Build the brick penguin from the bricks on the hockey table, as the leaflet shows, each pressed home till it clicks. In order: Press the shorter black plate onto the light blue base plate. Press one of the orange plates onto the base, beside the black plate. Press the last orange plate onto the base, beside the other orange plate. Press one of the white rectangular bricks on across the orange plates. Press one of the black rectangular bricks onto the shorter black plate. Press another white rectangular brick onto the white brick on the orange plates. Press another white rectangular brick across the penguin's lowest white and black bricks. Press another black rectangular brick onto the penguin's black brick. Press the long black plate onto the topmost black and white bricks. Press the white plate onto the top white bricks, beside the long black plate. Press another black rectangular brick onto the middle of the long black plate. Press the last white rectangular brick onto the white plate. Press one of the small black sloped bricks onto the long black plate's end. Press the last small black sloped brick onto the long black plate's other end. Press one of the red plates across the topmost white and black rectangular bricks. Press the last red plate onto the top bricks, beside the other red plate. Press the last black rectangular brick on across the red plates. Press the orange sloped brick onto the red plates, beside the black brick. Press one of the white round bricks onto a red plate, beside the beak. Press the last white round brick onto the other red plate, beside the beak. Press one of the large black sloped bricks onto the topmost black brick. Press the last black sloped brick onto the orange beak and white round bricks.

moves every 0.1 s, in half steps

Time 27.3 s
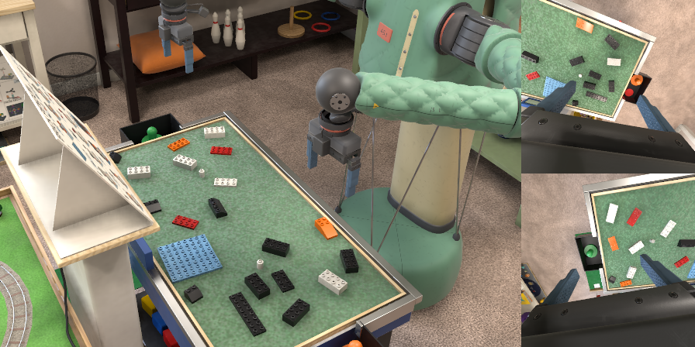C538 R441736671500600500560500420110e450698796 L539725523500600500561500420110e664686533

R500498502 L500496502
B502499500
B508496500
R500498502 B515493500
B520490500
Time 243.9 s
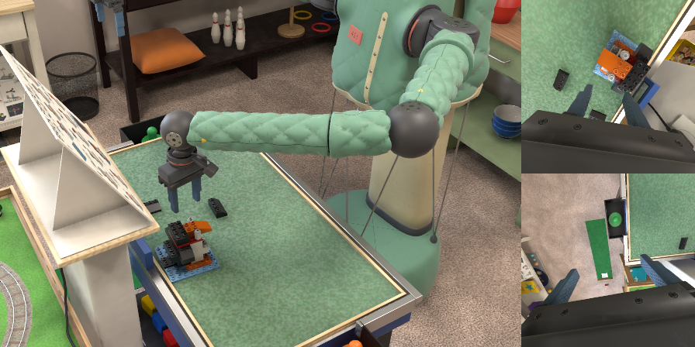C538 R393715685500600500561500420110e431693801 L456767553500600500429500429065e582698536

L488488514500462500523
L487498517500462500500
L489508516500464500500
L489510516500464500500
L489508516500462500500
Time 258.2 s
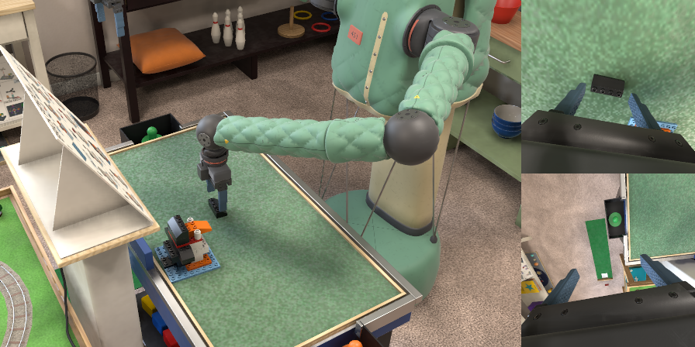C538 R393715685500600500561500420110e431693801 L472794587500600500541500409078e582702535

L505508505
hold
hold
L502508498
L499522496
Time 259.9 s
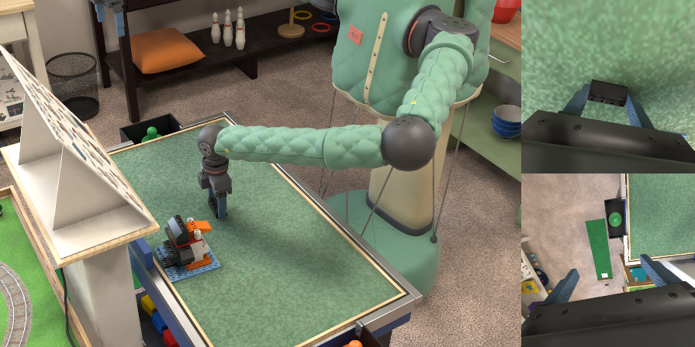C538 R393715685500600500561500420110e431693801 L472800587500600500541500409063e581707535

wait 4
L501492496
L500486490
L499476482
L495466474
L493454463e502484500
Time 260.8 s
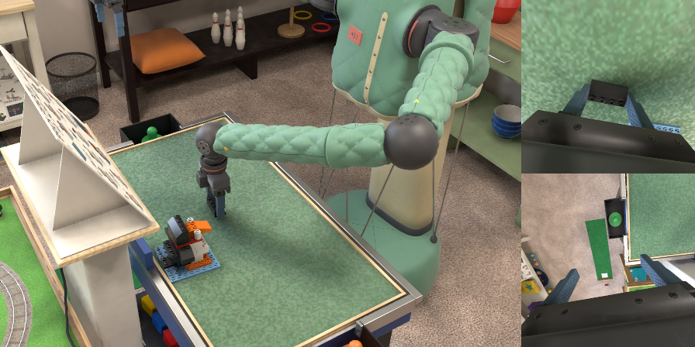C538 R393716684500600500561500420110e431693801 L471797584500600500541500409063e583705535

L489446453500498500500e498478502
L487434443
L486428435
L483420432500498500500
L486424434e493474505
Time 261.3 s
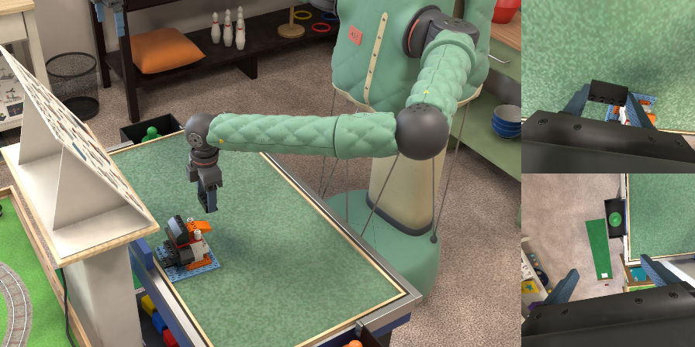C538 R393715684500600500561500420110e431693801 L467779568500600500542500409063e587698534

L485428432
L486436434
L488454437
L487468441500498500500
L489488449
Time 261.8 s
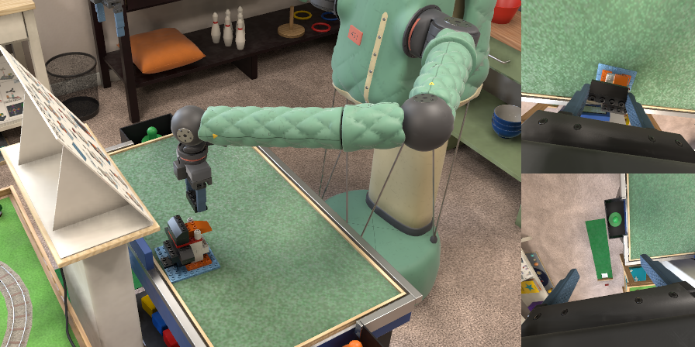C538 R393715685500600500561500420110e431693801 L462764550500600500543500410063e588693535

L492506459
L495520471e479514506
L496528478498498502500
L498528488
L499526494
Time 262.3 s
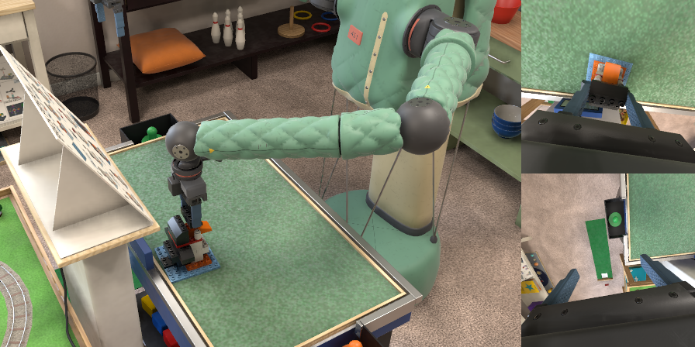C538 R393716685500600500561500420110e431693801 L460770543500600500544500410063e586695535

L500518498
L502512500
hold
hold
hold
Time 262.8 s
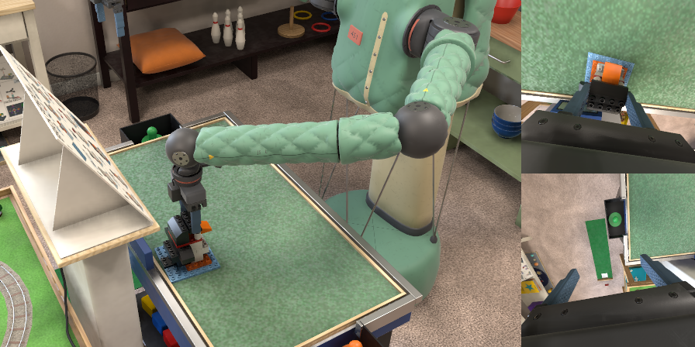C538 R393715685500600500561500420110e431693801 L460773542500600500544500410063e586697535

hold
L502498500
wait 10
L500498498
L500500498
L502504500
L504508501
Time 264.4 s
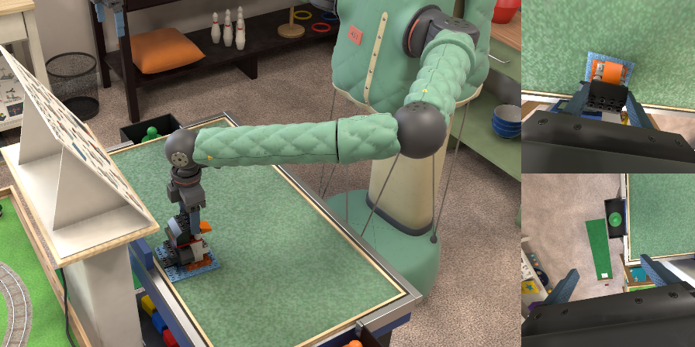C538 R393715685500600500561500420110e431693801 L459774542500600500544500410063e585698535

L504512499
L504520499
L504526499
L504526499
hold
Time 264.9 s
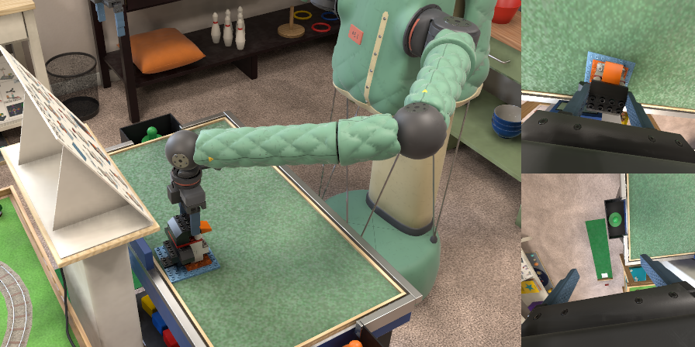C538 R393715685500600500561500420110e431693801 L459775542499600500544500410063e585699535

hold
hold
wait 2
L504512499
L504502499500500498510
L504500499
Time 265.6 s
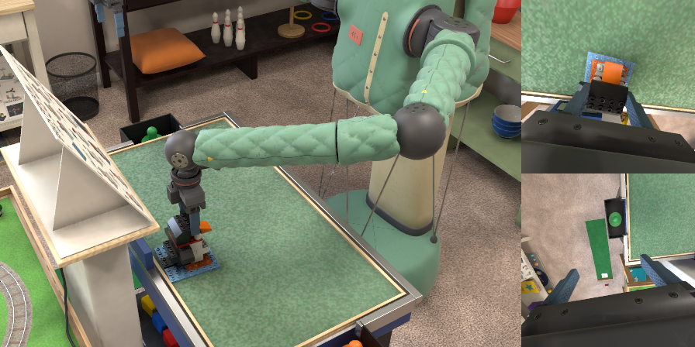C538 R392716684500600500561500420110e431693800 L459775542500600500544500410063e585699535

L504500499500500500500e483504505
Le485504505
L504492501
L505486503
L505476503
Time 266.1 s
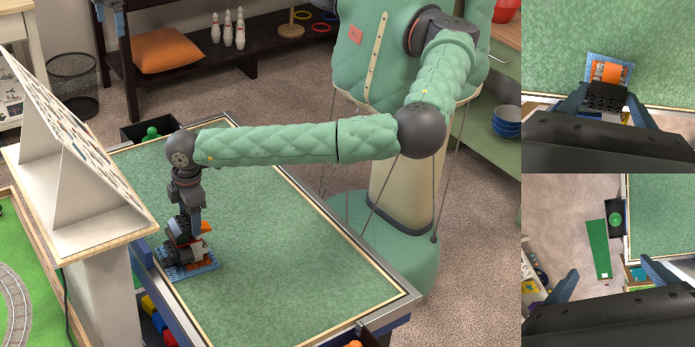C538 R393715685500600500560500420110e431693801 L459773542500600500544500410073e585698535

L509456504
L516438507500500500508e499476504
L523424512
L530418517
L537420524
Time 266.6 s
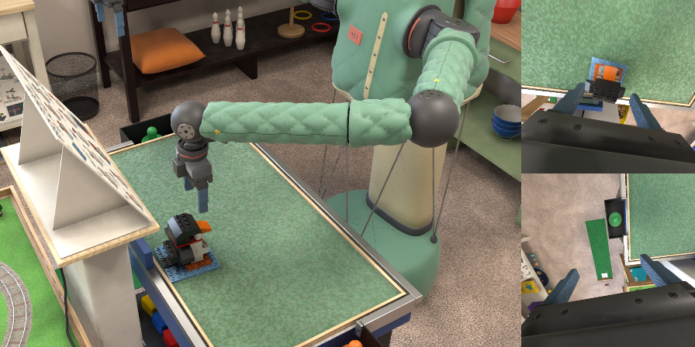C538 R393715685500600500561500420110e431693801 L464755546500600499544500410081e590690534

L542428527e520474498
L544432528e522470500
L544438526
L537448524
L532458518
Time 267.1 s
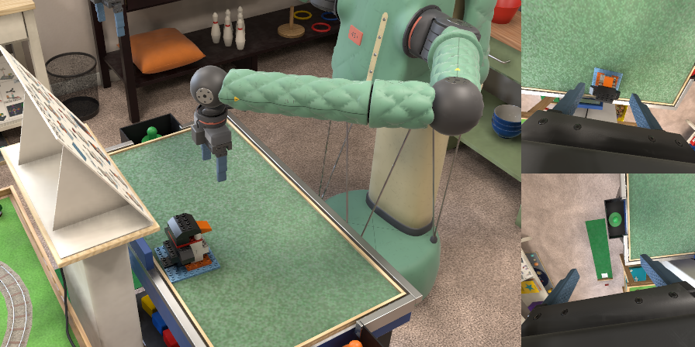C538 R393715685500600500561500420110e431693801 L474740552499600499544500410081e600682533

L525472516
L518482511
L511494506
hold
hold
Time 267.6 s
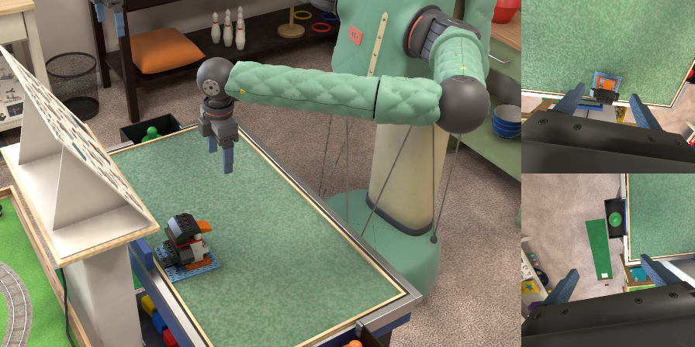C538 R393715685500600500561500420110e431693801 L478737555500600500544500410081e603680533

hold
hold
hold
hold
hold
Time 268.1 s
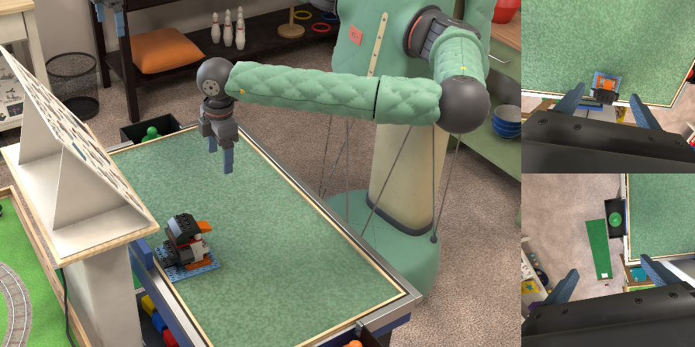C538 R393715685500600500561500420110e431693801 L478737555500600500544500410081e603680533

hold
hold
hold
hold
hold
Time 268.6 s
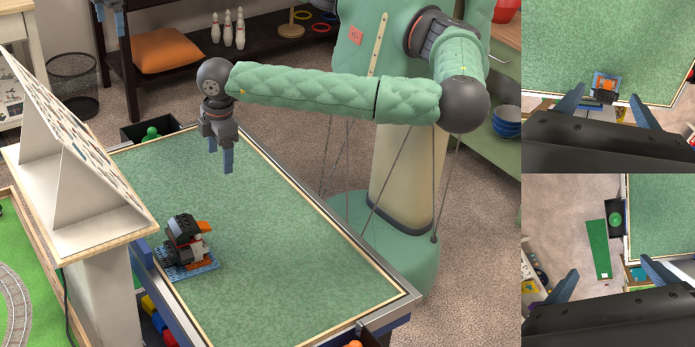C538 R393715685500600500561500420110e431693801 L478737555500600500544500410081e603680533

done
